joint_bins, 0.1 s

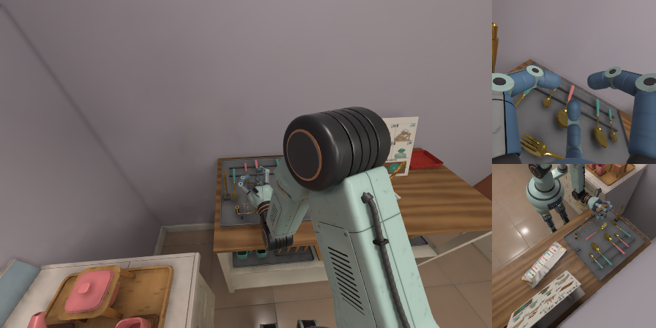R joints -19 33 140 9 -91 88, 512 149 180, 98 18 0, 18 -98 -1, 36, tips 0 -26 133, 22 13 132, -23 13 133. Torso joints 279. Base. Head -3 44. Camera 54 205 673, 72 -4 -69, -6 -100 0

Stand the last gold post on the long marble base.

123 135 123 122 126 127 64 128 128 128 128 128 128 128 128 128 128 128 128 128 128 128
